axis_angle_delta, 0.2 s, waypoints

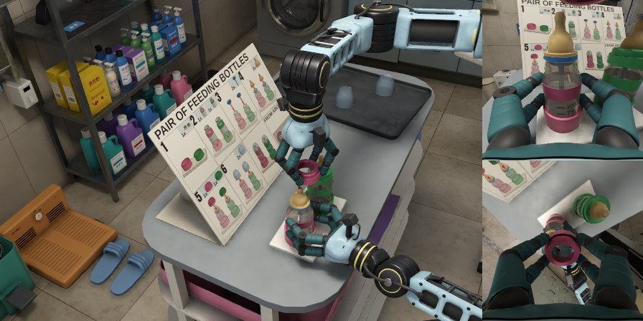R 519 -98 193, -2 0 -100, -92 -38 2, 36, tips 19 -26 130, 19 27 131, -19 27 131, -19 -27 131. L 530 -79 71, 67 -75 0, -75 -67 0, 49, tips 19 31 131, 19 -33 131, -19 -33 131, -19 32 131. Base. Camera 666 613 832, -2 -77 -64, -99 9 -7

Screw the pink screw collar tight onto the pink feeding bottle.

right position: 1.4 1.5 -0.2; rotation: 0.01 -0.16 0.99 6.1; gripper: 2.2; thumb: 0.0 2.1 -0.7; index: 0.0 -3.2 -1.3; middle: 0.0 -3.2 -1.3; ring: 0.0 3.1 -1.3
left position: 0.0 0.0 0.0; rotation: 0.94 -0.17 -0.31 0.1; gripper: 3.4; thumb: 0.0 -2.1 -0.6; index: 0.0 3.4 -1.1; middle: 0.0 3.3 -1.1; ring: 0.0 -3.2 -1.1
base: 0.0 0.0 0.0
